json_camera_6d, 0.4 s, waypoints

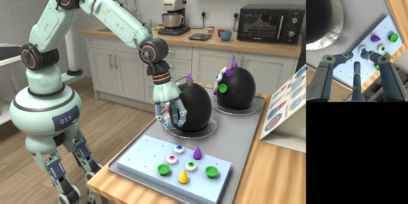R 76 71 797, 29 92 28, -23 35 -91, 22, tips 0 -19 146, 16 10 146, -16 10 146. Base. Camera 561, -4 -88 -47
{"arm": {"position": [0.076, 0.071, 0.797], "rotation": [0.930, -0.201, -0.308, -0.226, 0.348, -0.910], "gripper": 0.022, "thumb": [0.000, -0.019, 0.146], "index": [0.016, 0.010, 0.146], "middle": [-0.016, 0.010, 0.146]}, "base": [0.000, 0.000, 0.000]}

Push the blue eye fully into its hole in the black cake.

{"arm": {"position": [0.087, 0.093, 0.768], "rotation": [0.943, 0.054, -0.329, -0.320, 0.422, -0.848], "gripper": 0.022, "thumb": [0.000, -0.019, 0.146], "index": [0.016, 0.010, 0.146], "middle": [-0.016, 0.010, 0.146]}, "base": [0.000, 0.000, 0.000]}
